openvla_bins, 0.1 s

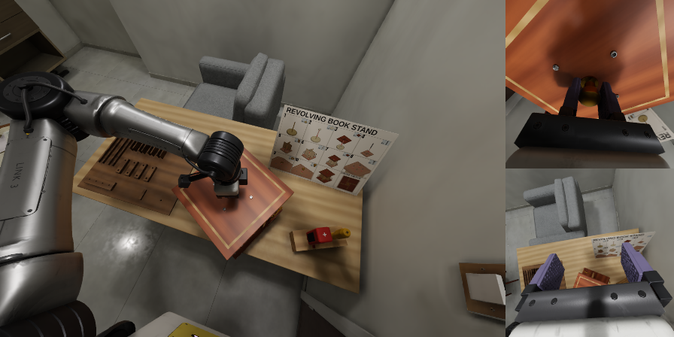R 117 -349 221, 19 -20 96, 95 27 -14, 94. L -60 55 498, 1 46 89, -1 -89 46, 31. Base. Head 17 63. Camera 766, 0 -45 -89

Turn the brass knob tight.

128 128 128 128 128 128 255 128 128 128 128 145 163 59 128 128 128 128 128
